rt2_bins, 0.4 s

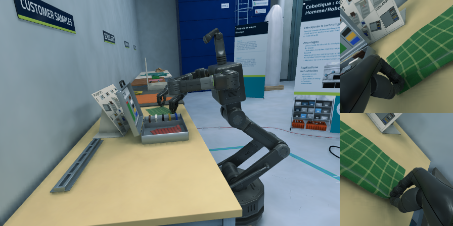R 491 -354 824, 10 4 -99, 92 37 10, 0, tips 14 36 125, 21 49 125, 7 48 126, -10 43 56, -22 42 51. L 391 -109 823, 9 4 -100, -92 -37 -10, 0, tips 18 -39 124, 25 -45 124, 7 -46 124, -10 -43 56, -22 -42 51. Base. Camera 394 1469 1245, 2 -96 -26, -100 0 -7

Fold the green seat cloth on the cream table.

0 127 128 128 128 128 128 145 126 95 135 131 158 132 129 156 132 128 126 134 129 126 135 128 128 128 127 127 128 143 126 161 135 131 100 131 129 100 132 128 130 135 129 131 135 128 128 128
